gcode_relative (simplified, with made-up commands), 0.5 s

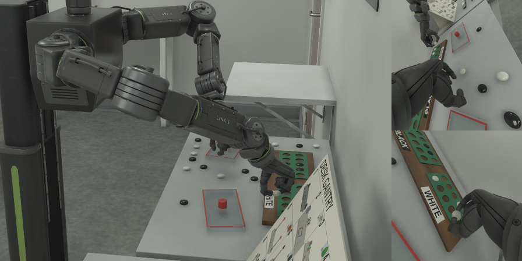R 586 -168 830, 0 0 -100, 87 49 0, 8, tips 15 24 91, 15 53 91, 5 37 53, -9 36 48, -18 35 44. L 411 83 828, 0 0 -100, -49 87 0, 16, tips 14 -19 91, 14 -59 92, 5 -37 62, -8 -34 55, -18 -33 50. Base. Camera 588 -1481 1456, -14 93 -33, 99 16 1

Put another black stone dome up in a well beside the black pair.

T1 G91 G1 X10.2 Y-8.7 Z-10.2 A0.2 B0.5 C-6.0 S0.0
T1 M100 (thumb) -1.2 -1.9 0.9
T1 M100 (index) -1.1 2.6 0.8
T1 M100 (little) -0.4 0.1 -1.0
T2 G91 G1 X-23.1 Y1.2 Z-15.5 A0.0 B-0.4 C-6.0 S16.3
